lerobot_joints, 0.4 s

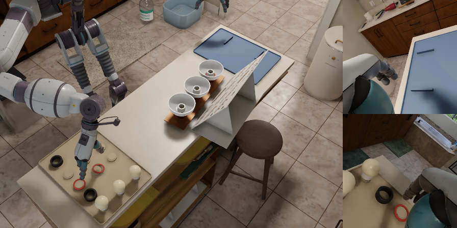R joints 99 51 -84 91 46 -96 103, 808 -395 96, -1 0 -100, 45 -89 -1, 80, tips 22 -10 153, 22 126 154, 8 54 93. L joints 119 119 -94 137 56 -77 66, 382 613 195, 0 0 -100, -71 -71 0, 119, tips 22 22 148, 30 -138 149, 6 -138 150. Torso joints 489. Camera 1557 -551 1267, -50 38 -78, 60 80 0
{"right_j1.pos": 99.1, "right_j2.pos": 50.8, "right_j3.pos": -83.5, "right_j4.pos": 91.4, "right_j5.pos": 46.4, "right_j6.pos": -95.6, "right_j7.pos": 102.6, "right_grip.pos": 67, "right_thumb_x.pos": 21.5, "right_thumb_y.pos": -9.9, "right_thumb_z.pos": 152.8, "right_index_x.pos": 21.6, "right_index_y.pos": 126.4, "right_index_z.pos": 153.8, "right_middle_x.pos": 8.2, "right_middle_y.pos": 54.1, "right_middle_z.pos": 93.0, "left_j1.pos": 118.9, "left_j2.pos": 119.4, "left_j3.pos": -94.5, "left_j4.pos": 137.1, "left_j5.pos": 55.6, "left_j6.pos": -77.2, "left_j7.pos": 65.7, "left_grip.pos": 100, "left_thumb_x.pos": 21.8, "left_thumb_y.pos": 22.0, "left_thumb_z.pos": 147.5, "left_index_x.pos": 30.4, "left_index_y.pos": -137.9, "left_index_z.pos": 148.7, "left_middle_x.pos": 5.7, "left_middle_y.pos": -138.0, "left_middle_z.pos": 149.7, "t1.pos": 489.5}

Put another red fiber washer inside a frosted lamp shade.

{"right_j1.pos": 99.1, "right_j2.pos": 50.8, "right_j3.pos": -83.5, "right_j4.pos": 91.4, "right_j5.pos": 46.4, "right_j6.pos": -95.6, "right_j7.pos": 102.6, "right_grip.pos": 45, "right_thumb_x.pos": 21.7, "right_thumb_y.pos": 9.7, "right_thumb_z.pos": 153.3, "right_index_x.pos": 21.7, "right_index_y.pos": 109.7, "right_index_z.pos": 154.6, "right_middle_x.pos": 8.2, "right_middle_y.pos": 54.1, "right_middle_z.pos": 93.1, "left_j1.pos": 118.9, "left_j2.pos": 119.4, "left_j3.pos": -94.5, "left_j4.pos": 137.1, "left_j5.pos": 55.6, "left_j6.pos": -77.2, "left_j7.pos": 65.7, "left_grip.pos": 100, "left_thumb_x.pos": 21.3, "left_thumb_y.pos": 22.5, "left_thumb_z.pos": 147.1, "left_index_x.pos": 30.3, "left_index_y.pos": -137.9, "left_index_z.pos": 148.7, "left_middle_x.pos": 5.7, "left_middle_y.pos": -138.0, "left_middle_z.pos": 149.7, "t1.pos": 489.5}
